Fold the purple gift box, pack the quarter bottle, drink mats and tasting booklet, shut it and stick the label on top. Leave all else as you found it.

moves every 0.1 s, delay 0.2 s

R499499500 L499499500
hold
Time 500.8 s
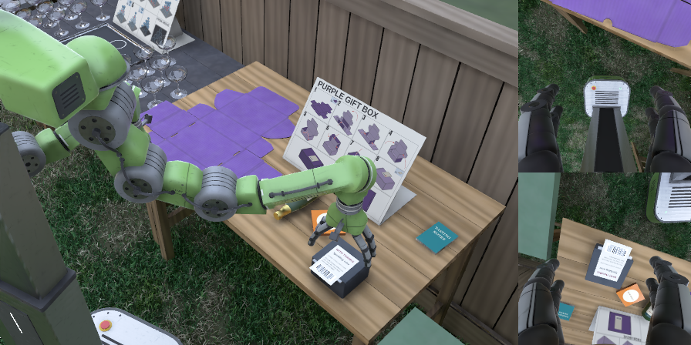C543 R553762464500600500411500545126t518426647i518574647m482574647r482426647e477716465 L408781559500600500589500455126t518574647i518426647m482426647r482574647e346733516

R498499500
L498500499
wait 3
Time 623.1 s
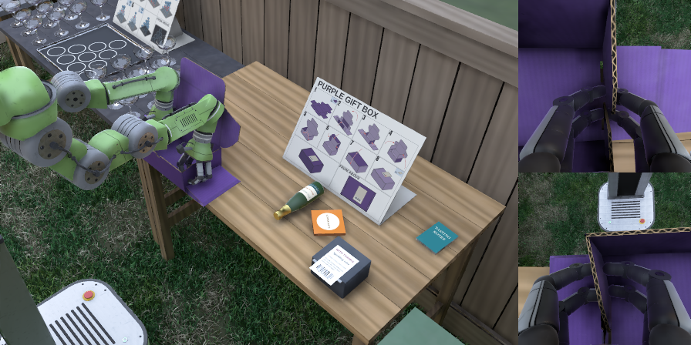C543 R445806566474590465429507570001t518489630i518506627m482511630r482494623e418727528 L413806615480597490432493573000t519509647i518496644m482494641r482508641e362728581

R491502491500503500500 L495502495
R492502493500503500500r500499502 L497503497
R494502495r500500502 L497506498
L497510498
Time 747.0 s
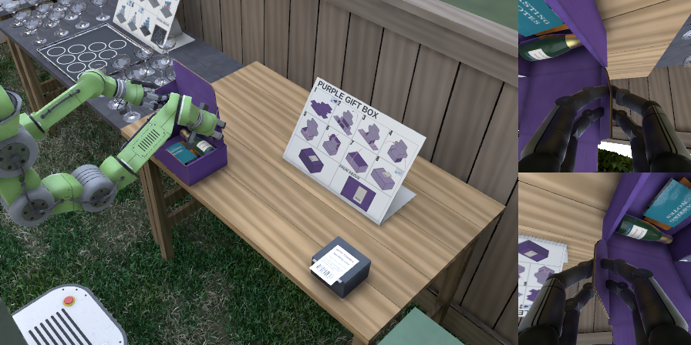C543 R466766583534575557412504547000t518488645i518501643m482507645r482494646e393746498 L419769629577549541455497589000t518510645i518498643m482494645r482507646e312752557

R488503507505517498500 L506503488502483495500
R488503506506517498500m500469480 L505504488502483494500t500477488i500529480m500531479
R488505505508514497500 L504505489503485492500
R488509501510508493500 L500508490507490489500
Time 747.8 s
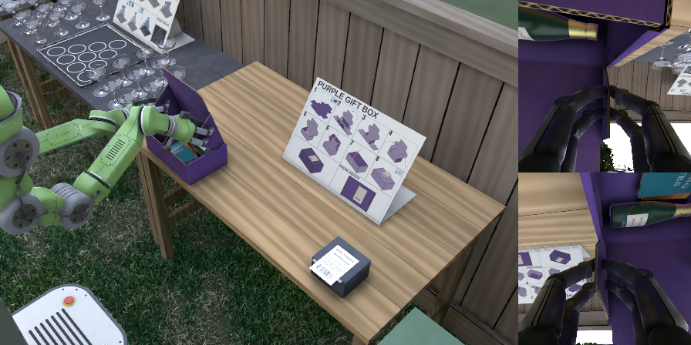C543 R458770583562557553437497577000t519488645i518501643m482506645r482494646e377755491 L420774622563526573424503565000t519509645i518497644m482495645r482507646e309758549

R493518495511498487500 L497515494512503488500
R496513497506498492500 L499509495508503493500
Lt500479488i500531478r500465476
Ri500470478
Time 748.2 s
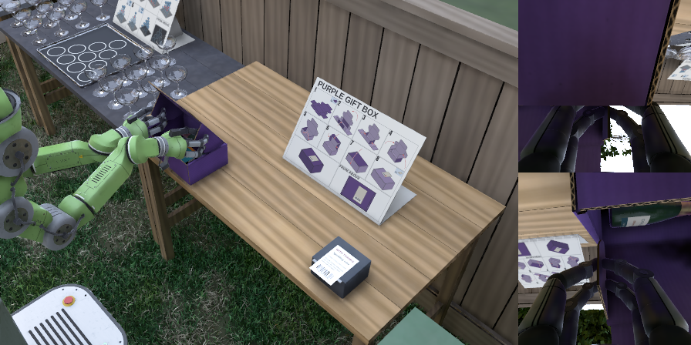C543 R455775580570535562435495576000t519490645i518502643m482506645r482493646e368762479 L418779620567501574426505567000t519509645i518497644m482495645r482508646e305766547

hold
Rt500513494i500479487m500479488r500524486
Rt500503499i500495498m500495498r500506498
Rt500499500i500501500m500501500r500499500
Rt500499500i500501500m500501500
Rt500499500i500502500m500502500r500499500
Rt500498500i500502500m500503500r500499500
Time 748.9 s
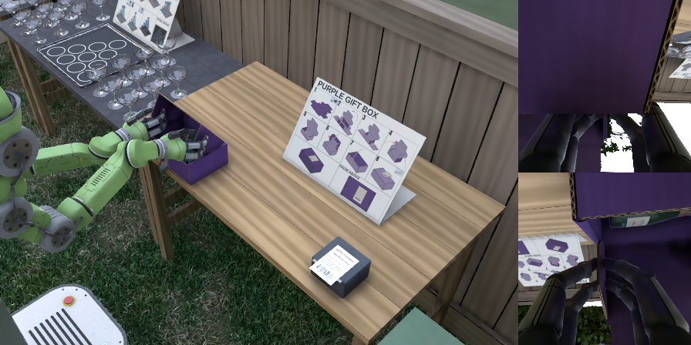C543 R455775580570534563435495575000t519487645i518503644m482507646r482491647e367762478 L418780620567500574426505567000t519509645i518497644m482495645r482508646e304767547

Rt500493500i500511501m500510500r500492499
Rt500484500i500519502m500516501r500483499 L501500498
Rt500479500i500523502m500520501r500476498
Rt500480501i500524502m500521501r500479500 Li500532477r500464474
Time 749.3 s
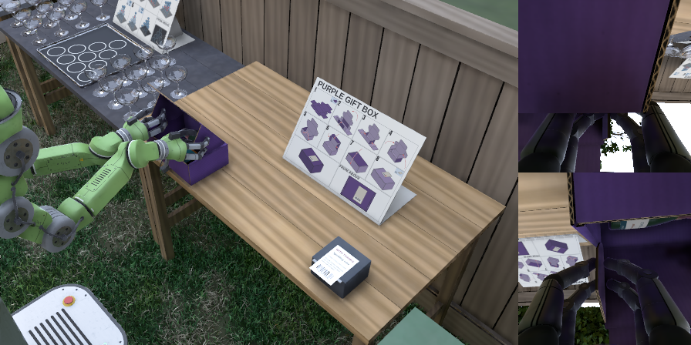C543 R455776581570534563434496575011t519482646i518509644m482512645r482486646e368762478 L418779620567500574426505567000t519509645i518497644m482495645r482507646e304767547

Rt500482501i500522501m500521501r500482501
Rt500490501i500516501m500515500r500489501
Rt500496500 Lt499479489i500531478r500465476
Rt500501500i500504500
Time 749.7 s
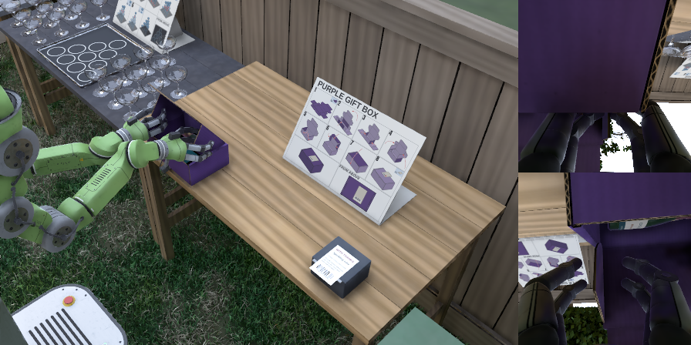C543 R455776581570534563434496575063t519458647i518536647m482537647r482461646e368762478 L418779620567500574426505567000t519509645i518497644m482495645r482507645e304767547

Rm500502500
Li500532477
R496498497
R487493489
R480488481499500500500
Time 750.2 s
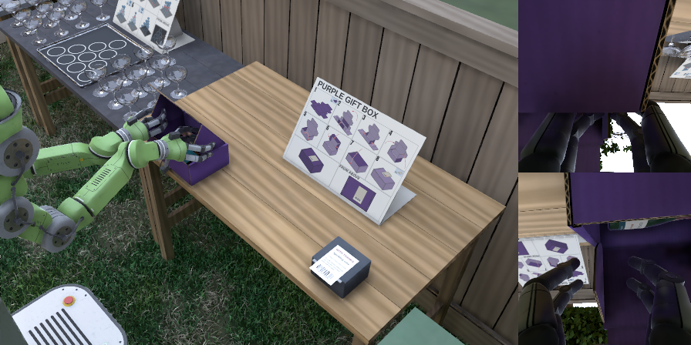C543 R455776581570534563434496575070t519457647i518542647m482543647r482458647e368762478 L418779620567500574426505567000t518509645i518497644m482495645r482507646e304767547

R482485479498499501500
R492482481494497503500 Lr500464475
R508476485488494505500
R520471488483490508500
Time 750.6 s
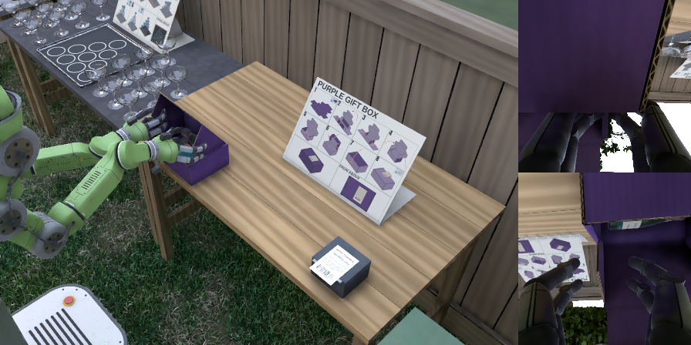C543 R449772574569536563434497575070t519457647i518543647m482543647r482458647e363762471 L418779620567500574426505567000t518509646i518497644m482495645r482507646e304767547

R525469490481489509500
R526467490480489509500
R526467489480489509500
R524467489480488509500e551470535
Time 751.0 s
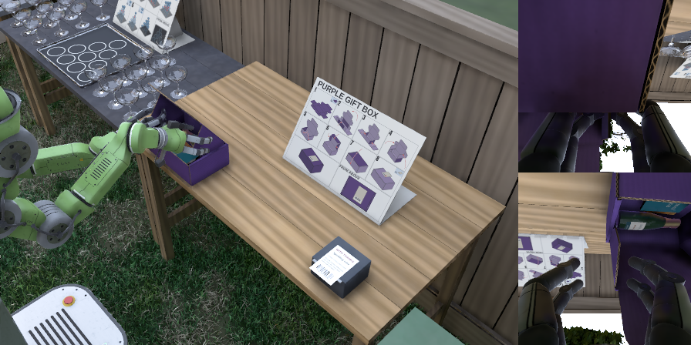C543 R455762569557556560425506566070t519457647i518543647m482543647r482457647e370756479 L418779619567500574426505567000t518509646i518497644m482495645r482507645e304767547

R519468492481488508500
R510467498484486507500
R495468507488482505500
R482468514492478503500
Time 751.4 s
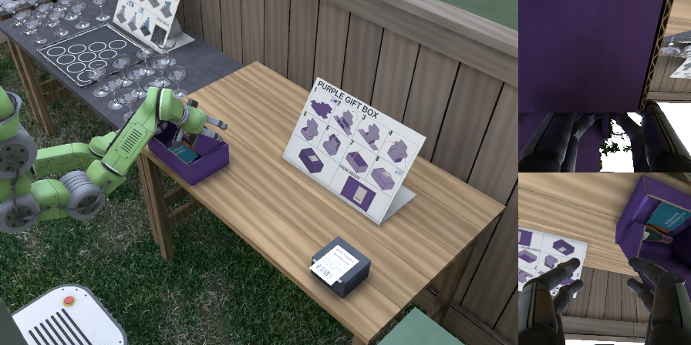C543 R465749565540577550414513549070t519457647i518543647m482543647r482457647e389743493 L418779619567500574426504567000t518509646i518497644m482495645r482507645e304768547

R477469518494477503500
R476469520495477503500
R477470520495477503500
R479473521495477502500
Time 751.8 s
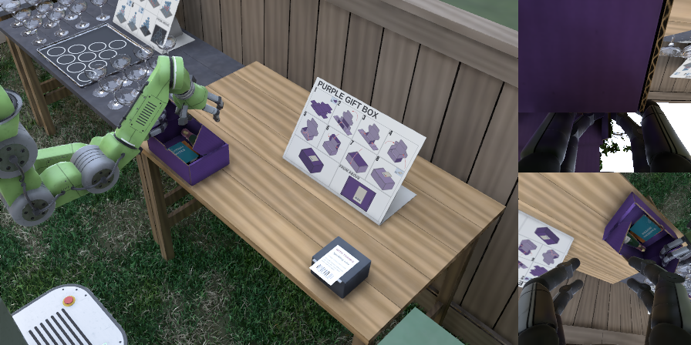C543 R459736570521585548403513519070t519457647i518543647m482543647r482457647e398728501 L418779619567500574426504567000t518509646i518497644m482495645r482507645e304768547

R482483525494479497500
R485493529494480491500
R487500531494481488500
R489503532495481487500 Lt500480489i500532476
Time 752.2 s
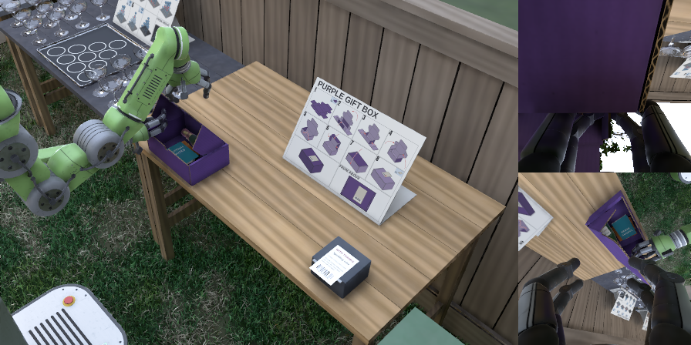C543 R449725579505589544402513485070t519457647i518543647m482543647r482457647e402715509 L418779619567500574426504567000t518509646i518497644m482495645r482507645e304768547

R489505532495481486500
R489505532495482486500
R489504532495482486500
R491503528496484487500
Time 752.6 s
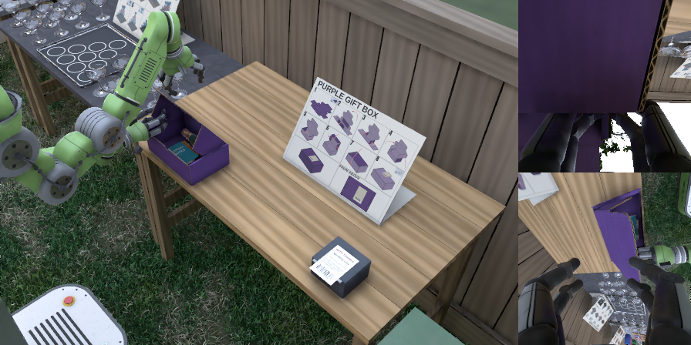C543 R445727593510592538415527456070t519457647i518543647m482543647r482457647e400714520 L418779620567500574426504567000t518509646i518497644m482495645r482507645e304768547

R495502515498491492500
R498501503
Lr500463473
R501499498501500500500
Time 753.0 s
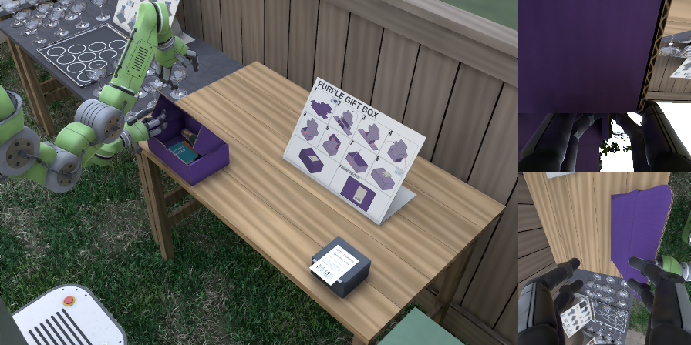C543 R441728604517592535432536437070t519457647i518543647m482543647r482457647e398715528 L418779620567500574426504567000t518509646i518497643m482495645r482507645e304768547

Lr500464474
R500500499
hold
hold
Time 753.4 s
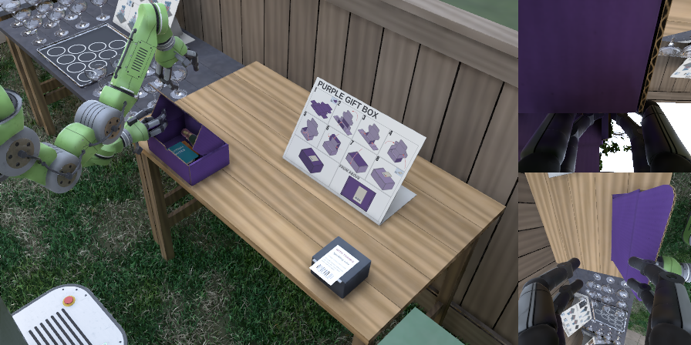C543 R441728604517592536432537437070t519457647i518543647m482543647r482457647e398715528 L418779620567500574426504567000t518509646i518497644m482495645r482507645e304768547

R500499498
hold
R500500498
hold
hold
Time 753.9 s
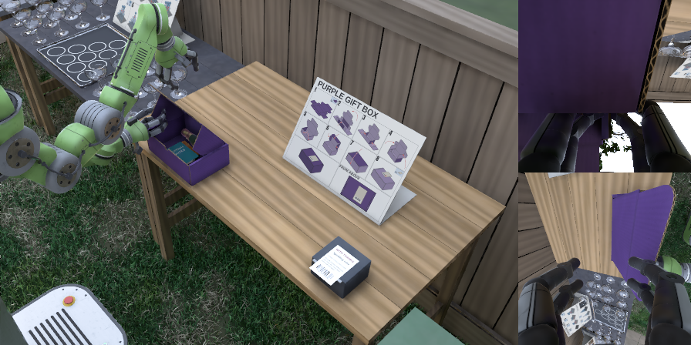C543 R441728604517592536432537437070t519457647i518543647m482543647r482457647e398715528 L418779620567500574426504567000t518509646i518497644m482495645r482507645e304768547

R500512499
R499524498
R493526492
R487521487
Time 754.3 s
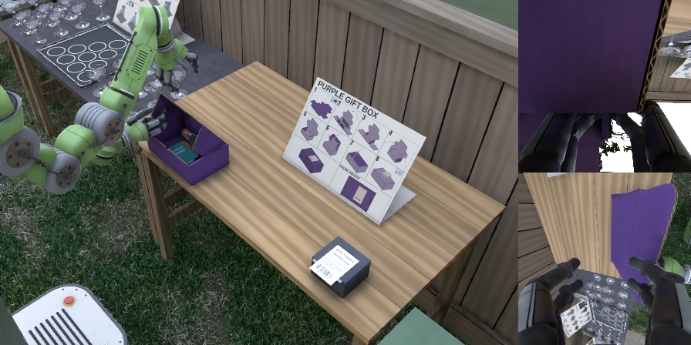C543 R441732604517592536432537437070t519457647i518543647m482543647r482457647e397717527 L418779620567500574426504567000t518509646i518497643m482495645r482507645e304768547

R486521486
R488524487
R491528491498500503500i500502500
R495531495495500505500
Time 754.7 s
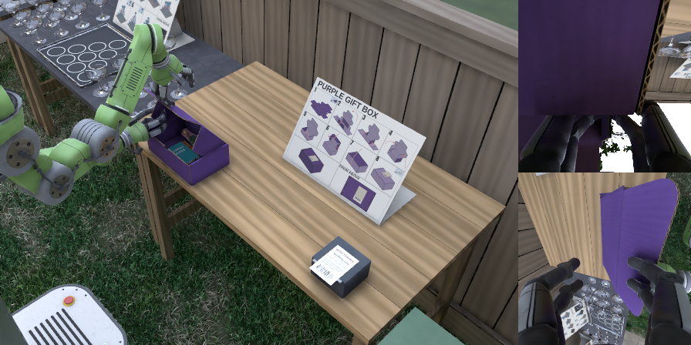C543 R437742599517592536432538437068t519457647i518541647m482543647r482457647e394726522 L418780619567500574426504567000t518509646i518497644m482495645r482507645e304768547

R500533500492499508500i500506500
R504534504491499510500i500508501
R508533508490499512500i500509501
R508530508490499512500i500510501
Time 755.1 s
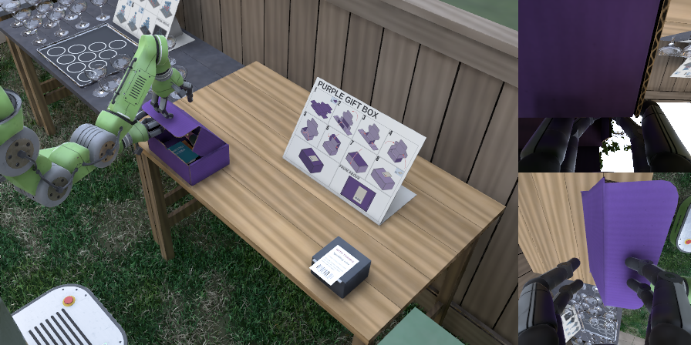C543 R435753598509596528430526433065t519457647i518538646m482543647r482457647e393729521 L418780619567499574426504567000t519510646i518497644m482495645r482507645e304768547

R505517505494499507500i500505500
hold
Ri500498500
Ri500496501m500499500
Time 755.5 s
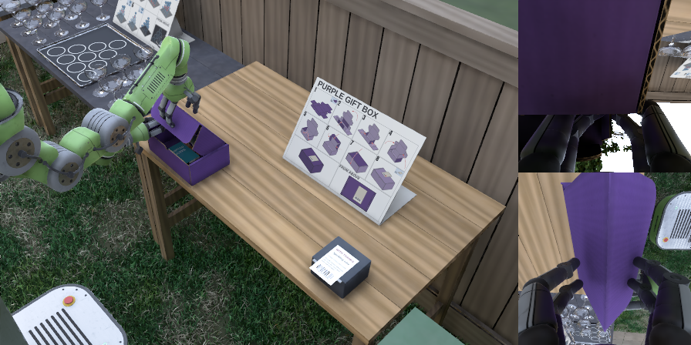C543 R438764601495599515429507430076t519457647i518549646m482544647r482457647e400722528 L418780620567500574426504567000t518510646i518497644m482495645r482507645e304768547

Ri500495501
Ri500494501 Lt500485493i500526483m500524486r500472483
Ri500493500 Lt500495498i500510495m500509496r500489495
Ri500493500m500499500 Lt500501500i500499500m500499500r500501500
